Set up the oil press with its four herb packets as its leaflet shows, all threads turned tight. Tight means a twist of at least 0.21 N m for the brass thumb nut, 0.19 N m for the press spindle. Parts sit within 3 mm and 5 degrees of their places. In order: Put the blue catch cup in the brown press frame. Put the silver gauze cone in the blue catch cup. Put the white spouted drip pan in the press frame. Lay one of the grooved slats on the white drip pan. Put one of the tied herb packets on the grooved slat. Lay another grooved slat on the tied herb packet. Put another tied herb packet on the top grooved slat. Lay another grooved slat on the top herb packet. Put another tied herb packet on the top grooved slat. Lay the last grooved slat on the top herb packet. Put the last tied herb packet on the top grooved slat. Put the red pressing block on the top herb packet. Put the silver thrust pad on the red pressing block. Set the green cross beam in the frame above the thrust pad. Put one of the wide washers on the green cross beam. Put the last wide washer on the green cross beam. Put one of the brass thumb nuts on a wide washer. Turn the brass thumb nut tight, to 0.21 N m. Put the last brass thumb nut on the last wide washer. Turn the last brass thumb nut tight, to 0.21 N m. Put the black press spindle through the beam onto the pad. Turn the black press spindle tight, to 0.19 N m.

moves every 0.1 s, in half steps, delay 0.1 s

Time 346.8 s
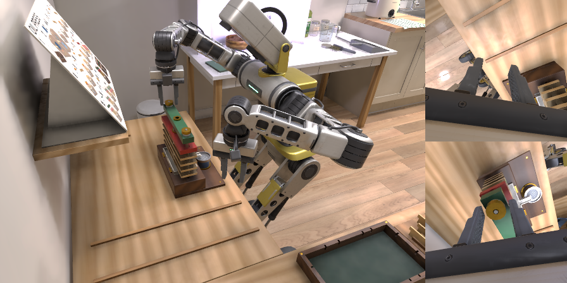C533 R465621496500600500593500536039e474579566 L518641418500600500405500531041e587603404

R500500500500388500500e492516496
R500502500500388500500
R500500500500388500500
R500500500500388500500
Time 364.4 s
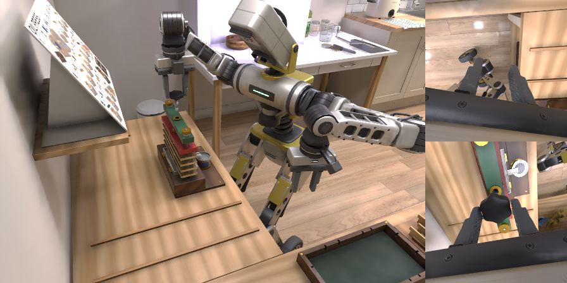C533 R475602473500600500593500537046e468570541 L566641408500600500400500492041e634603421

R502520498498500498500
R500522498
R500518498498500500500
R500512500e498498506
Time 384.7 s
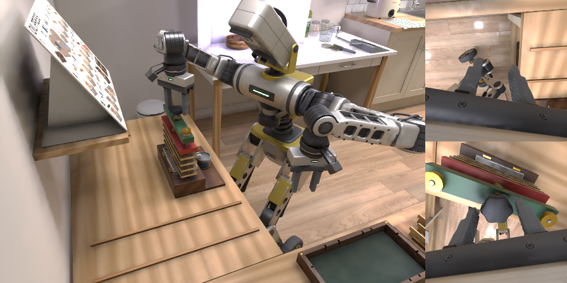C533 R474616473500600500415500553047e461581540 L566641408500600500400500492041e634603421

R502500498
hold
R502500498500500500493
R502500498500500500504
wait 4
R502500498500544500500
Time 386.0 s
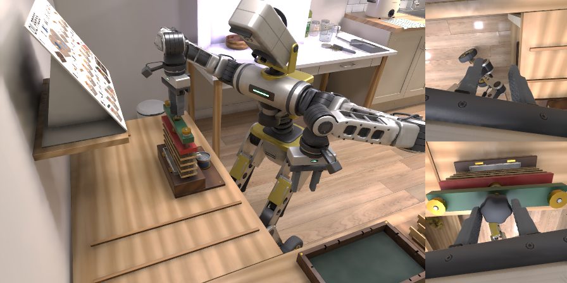C533 R475616473500600500467500594046e462578541 L566641408500600500400500492041e634603421

R500500500500606500500
R500500500500606500500
R500500500500606500500
R502500500500606500500e516476506
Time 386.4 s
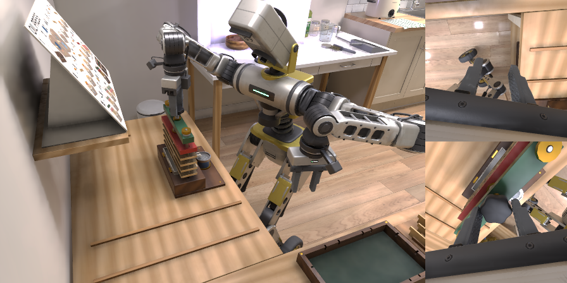C533 R475616472500600500543500590046e465574543 L566641408500600500400500492041e634603421

R502500500500606500500
R502500500500606500500
R502502500500606500500e518478506
R502502500500606500500
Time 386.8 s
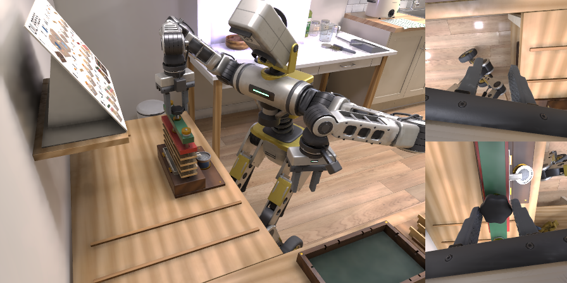C533 R474616472500600500594500533046e468569544 L566641408500600500400500492041e634603421

R502502502500606500500
R502502502500606500500e524476503
R502502502502606498500
R504502502502606498500
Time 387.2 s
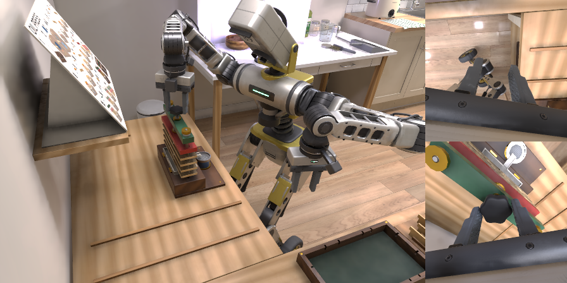C533 R474616472500600500590500456046e473564545 L566641408500600500400500492041e634603421

R504502502502606500500
R504502500500606500500e514488500
R504502500500606498500e504496500
R504502500500604498500e504496498
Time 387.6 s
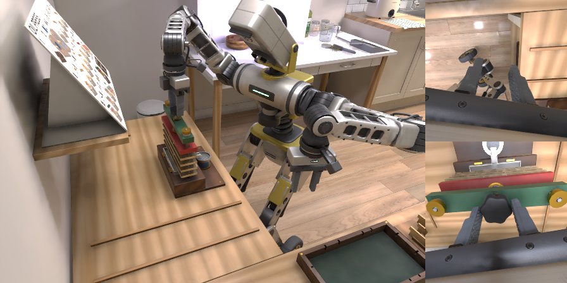C533 R474616472500600500532500405046e476561545 L566640408500600500400500492041e634603421

R504502500500604498500e500500500
R504502500500606498500e496504500
R504502500500606498500e500500500
R504502500500606500500e498500500
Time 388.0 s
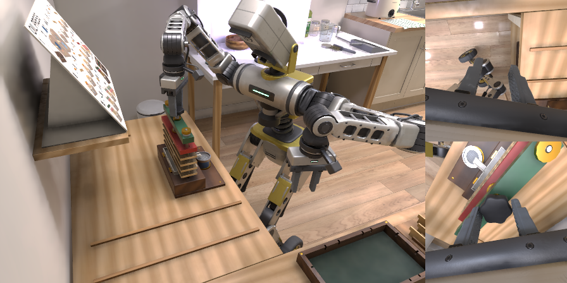C533 R474616473500600500455500410046e476561545 L566641408500600500400500492041e634603421

R504502498500600500500
R504502498500574498500
R504500498500544498511
hold
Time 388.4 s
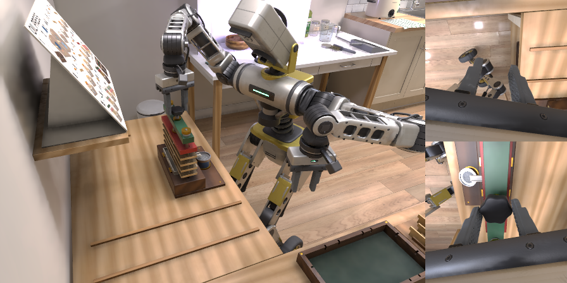C533 R475616472500600500415500448057e478560544 L566641408500600500400500492041e634603421

R502500500500496500500
R500500500500452500500
R498502500500410500500
R498502500500392500500
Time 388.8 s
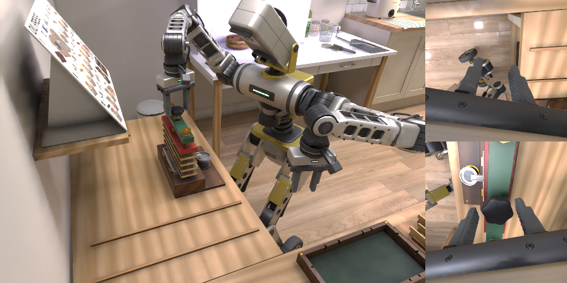C533 R475616472500600500428500430057e477560544 L566641408500600500400500492041e634603421

R500500500500388500500
R500500500500388500500
R500500500500388500500
R500500500500388500500
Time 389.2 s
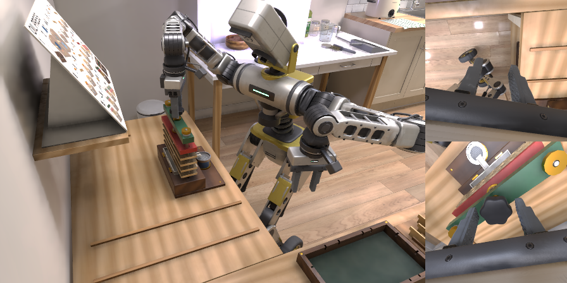C533 R475616472500600500513500401057e469568544 L566641408500600500400500492041e634603421

R500500500500388500500e484520498
R500500500500388500500
R500500500500388500500
R500500500500388500500
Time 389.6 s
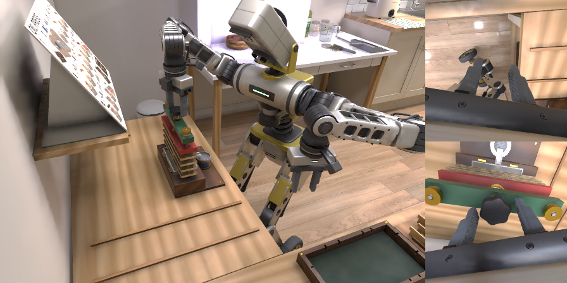C533 R475616472500600500576500435057e467571543 L566641408500600500400500492041e634603421

R500500500500388500500
R500500500500388500500e488518496
R500500500500388500500
R500500500500388500500
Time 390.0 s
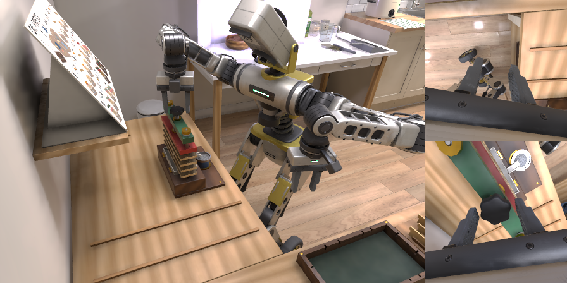C533 R475616472500600500597500523057e463577542 L566640408500600500400500492041e634603421

R500502500500388500500
R500502500500388498500e492516494
R500500500500388500500
R500498500500388500500e498506498
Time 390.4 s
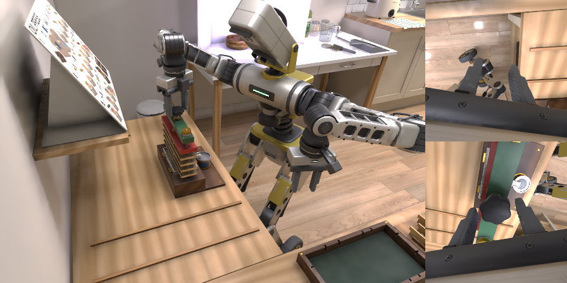C533 R475616472500600500548500588057e460581540 L566641408500600500400500492041e634603421

R500500500500388500500e500500500
R500500500500388500500
R500500500500392500500e500500500
R500502500500422500500
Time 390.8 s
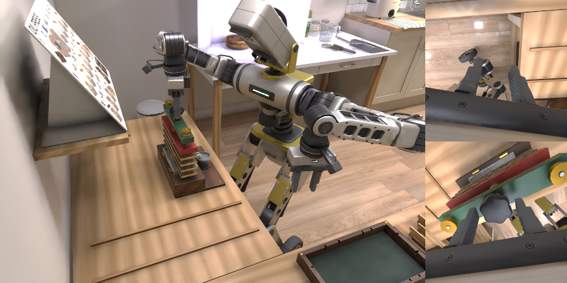C533 R474616472500600500469500595057e460582540 L566641408500600500400500492041e634603421

R502500500500456500483
R500500500500480500500
hold
hold
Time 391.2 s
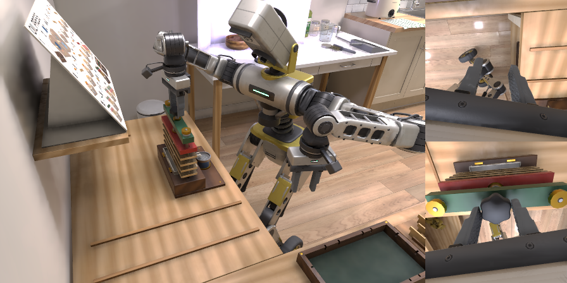C533 R475616473500600500449500586047e460582540 L566641408500600500400500492041e634603421

R500500498500546500493e506486506
R500500498500592500500
R500500498500612500500
R500500500500614500500
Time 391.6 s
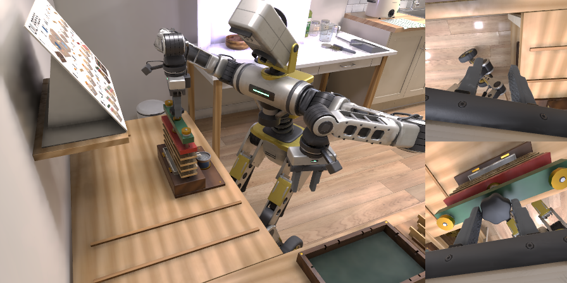C533 R475616472500600500501500600047e461579541 L566640408500600500400500492041e634603421

R500500500500612500500e514476508
R500500500500612500500
R500500500500612500500
R500500500500612500500
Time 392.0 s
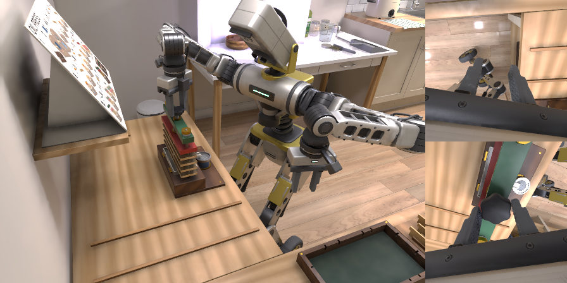C533 R475617472501600500567500574047e464575542 L566641408500600500400500492041e634603421

R500500502502614500500e516474506
R502500502502614500500
R502500502502612500500
R502500502502612500500
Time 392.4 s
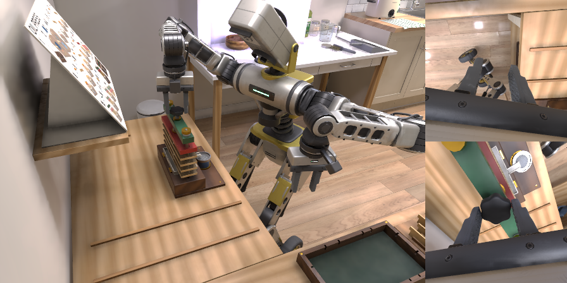C533 R474617472500600500599500489047e467570544 L566641408500600500400500492041e634603421

R502500502500612500500e524474503
R504500502500612500500
R504500502502612500500
R504500502502612498500
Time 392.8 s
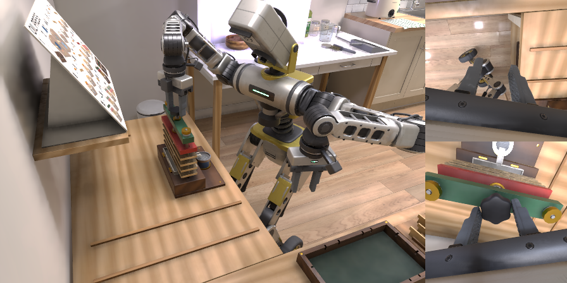C533 R474617472500600499566500425047e471566545 L566641408500600500400500492041e634603421

R504500502500612498500e530474499
R504500500500612500500e520482499
R506500500500612500500e504496500
R506500500500612498500e500502500
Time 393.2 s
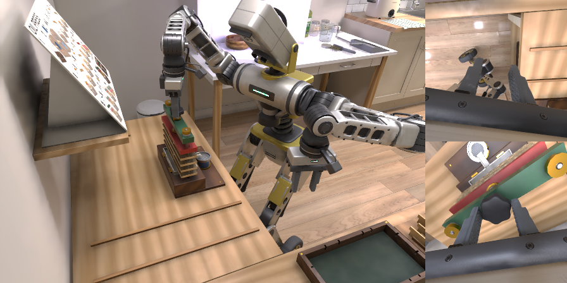C533 R474617473499600500479500402047e476561545 L566640408500600500400500492041e634603421

R506500500500612498500e500502500
R504500498500606498500
R504500498500578498500
R504500498500544498511
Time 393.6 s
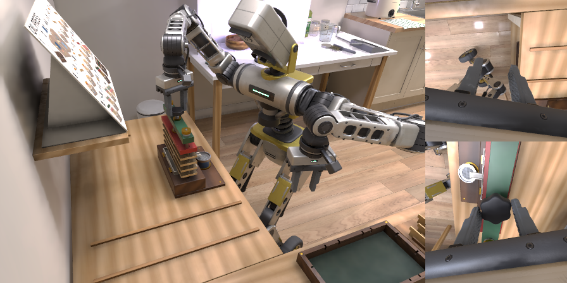C533 R474617473500600500422500438047e477561545 L566640408500600500400500492041e634603421

R504500498500518498500
R502500498500496500500
R500500500500452500500
R500500500500410500500
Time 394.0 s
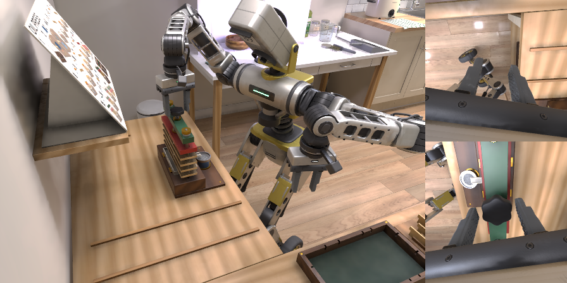C533 R475617472500600500418500443058e478560544 L566641408500600500400500492041e634603421

R498500500500392500500
R500500500500388500500
R500500500500388500500
R500500500500388500500e480520499
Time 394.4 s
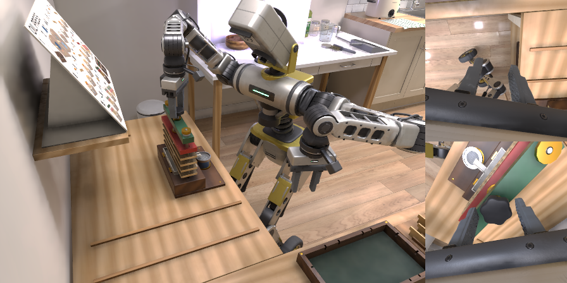C533 R475617472500600500494500400058e471566544 L566641408500600500400500492041e634603421

R500500500500388500500
R502500500500388500500
R500500500500388500500
R500500500500388500500
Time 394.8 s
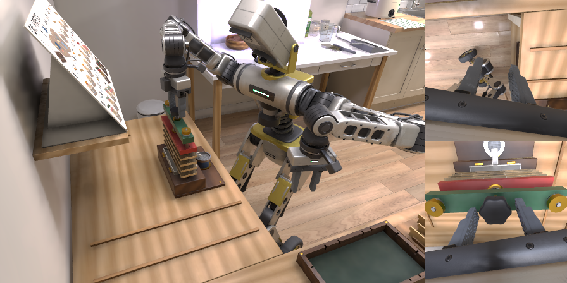C533 R475617472500600500570500428058e466571543 L566641408500600500400500492041e634603421

R500500500500388500500e486520496
R500500500500388500500
R500500500500388500500
R500502500500388498500
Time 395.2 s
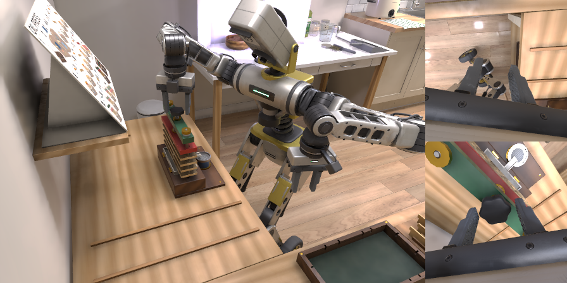C533 R475617472500600500600500493058e464575542 L566641408500600500400500492041e634603421

R500502500500388500500e490518496
R500500500500388500500
R500500500500388500500
R498500500500388500500
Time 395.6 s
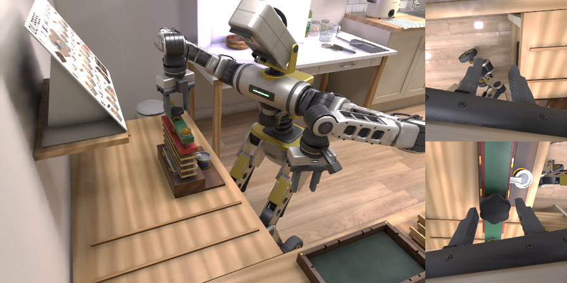C533 R475617472500600500564500576058e461580541 L566641408500600500400500492041e634603421

R500500500500388500500e494510496
R502500500500388500500e500496502
R500500500500388500500
R500500500500394500500e500502500
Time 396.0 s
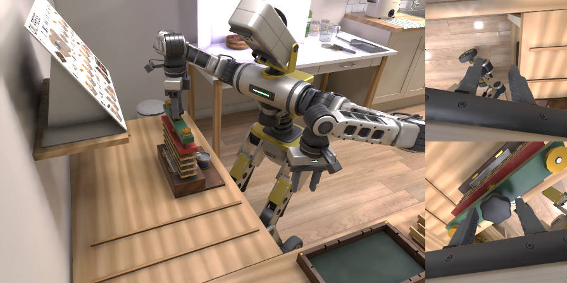C533 R475617472500600500487500599058e460582540 L566641408500600500400500492041e634603421

R500500500500422500500e504492504
R500498500500454500483
R500500500500480500500
R500502500500494500500
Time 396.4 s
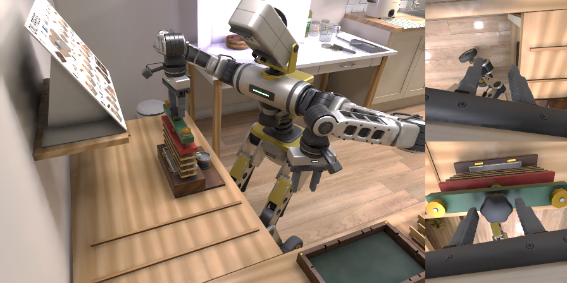C533 R475617472500600500449500586058e460581540 L566641408500600500400500492041e634603421

hold
R500500500
hold
hold
R500500498500500500493
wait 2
R500500498500544500500
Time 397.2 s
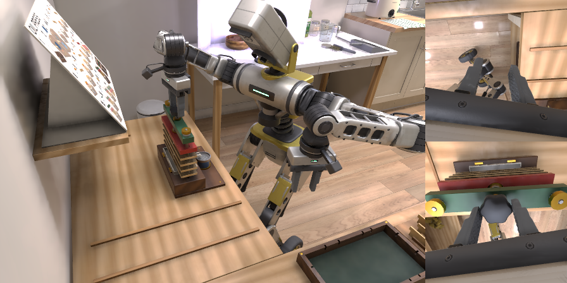C533 R475617473500600500448500586047e460581540 L566640408500600500400500492041e634603421

R500500498500586500500
R500500498500602500500e510478508
R500500500500602500500
R500500500500604500500
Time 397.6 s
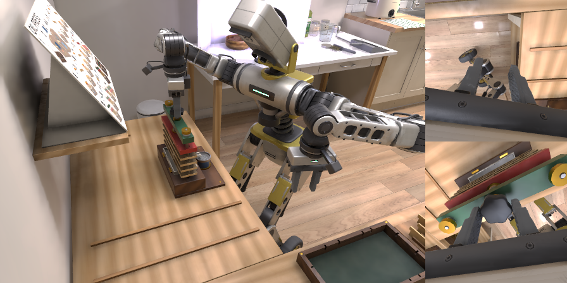C533 R475617472500600500496500600047e461579541 L566640408500600500400500492041e634603421

R500500500500604500500
R500500500500604500500e514478506
R500500500500604500500
R500500500500604500500
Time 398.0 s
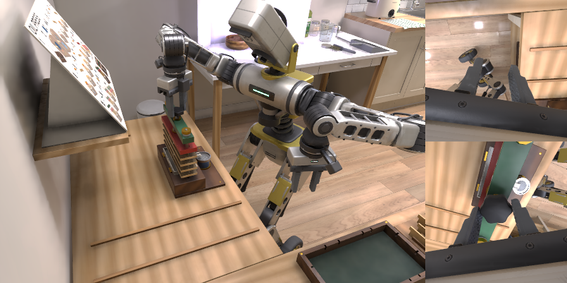C533 R475617472501600500567500575047e464575543 L566641408500600500400500492041e634603421

R502500502502602500500e516478506
R502500502502602500500
R502500502502604500500
R502500502500604500500
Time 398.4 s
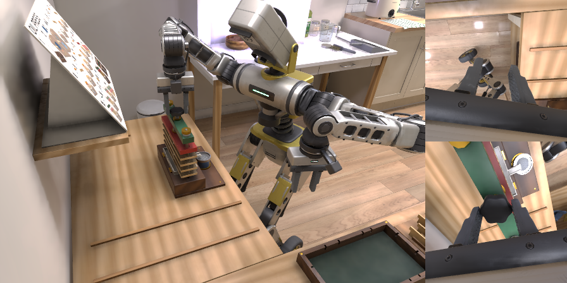C533 R474617472500600500600500498047e468569544 L566641408500600500400500492041e634603421

R502500502500604500500e522476503
R504500502502602500500
R504500502502602498500
R504500502500604498500e526476501
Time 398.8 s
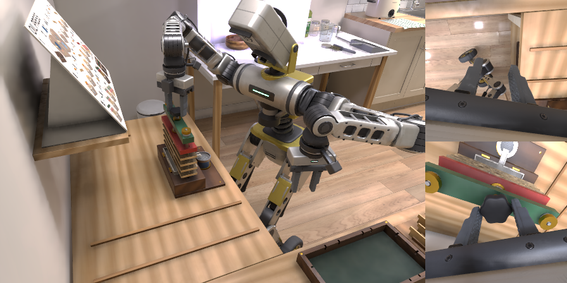C533 R474617472500600500570500429047e472565545 L566641408500600500400500492041e634603421

R504500502500604500500
R504500500500602500500e514488500
R504500500500602498500
R504500500500604498500e500498498
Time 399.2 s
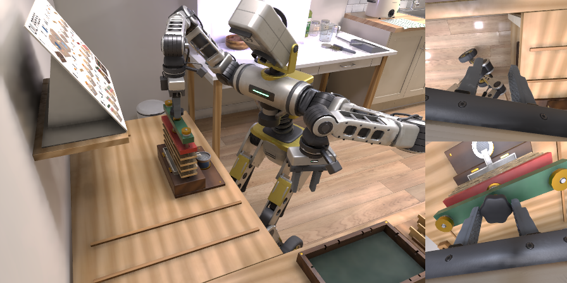C533 R474617472499600500511500401047e476562545 L566640408500600500400500492041e634603421

R504500500500604498500e492506498
R504500500500602498500
R504500498500598498500
R504500498500572500500
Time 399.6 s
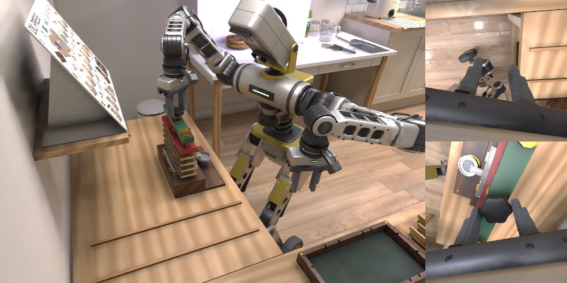C533 R474617473500600500431500427047e478560545 L566641408500600500400500492041e634603421

R504500498500542500511
R504500498500518498500
R504500498500496498500
R500500500500452500500
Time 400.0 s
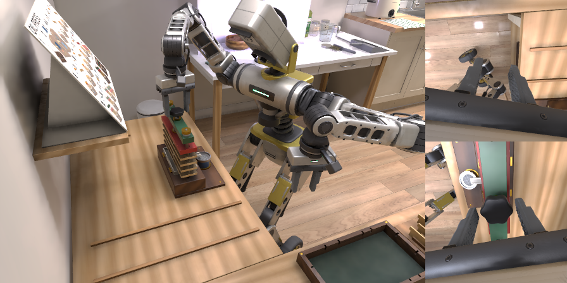C533 R475617472500600500414500449058e479559544 L566641408500600500400500492041e634603421

R498500500500410500500
R500500500500392500500
R500500500500388500500
R500500500500388500500
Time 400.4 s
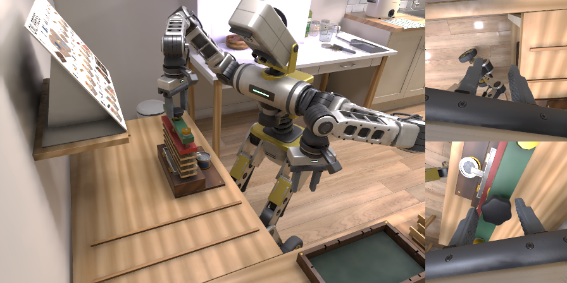C533 R475617472500600500462500407058e473564544 L566641408500600500400500492041e634603421

R500502500500388500500
R500500500500388500500
R500500500500388500500e482520498
R498500500498388500500
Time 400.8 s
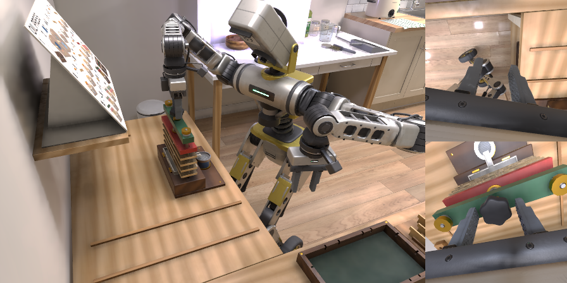C533 R475617472500600500544500410058e468570544 L566641408500600500400500492041e634603421

R500500500500388500500
R500502500500388500500
R500500500500388500500e486520496
R500500500500388500500
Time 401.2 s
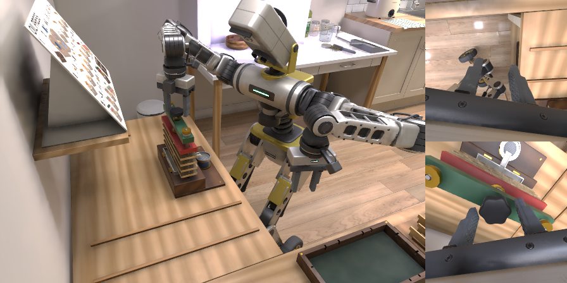C533 R475618472500600500596500472058e464574543 L566641408500600500400500492041e634603421

R500500500500388500500
R500502500500388500500
R500500500500388500500e492516496
R500500500500388500500
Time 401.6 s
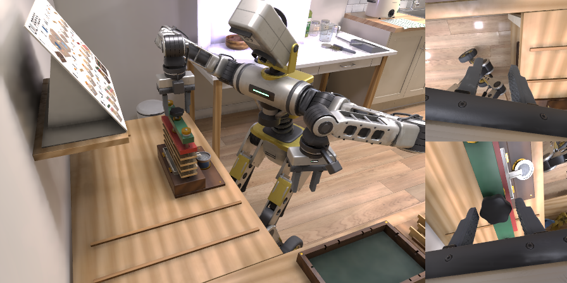C533 R475618472500600500585500552058e461579541 L566641408500600500400500492041e634603421

R500500500500388500500
R500500500500388500500
R500500500500388500500e498506498
R500500500500388500500e502496500
